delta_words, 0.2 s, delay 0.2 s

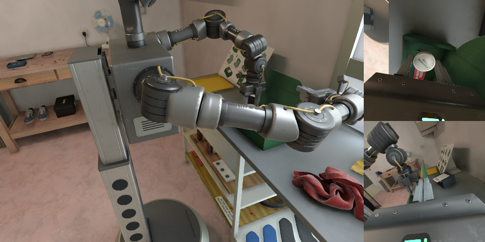R 449 408 846, -38 0 93, 92 11 38, 1. L 291 539 966, -1 100 1, 93 1 38, 54. Base. Camera 654, -4 53 85, 100 7 0

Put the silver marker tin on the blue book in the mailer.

R down 2 tipaway 0 close 1 L right 13 down 70 near 25 tipaway 0 close 3 B500500500
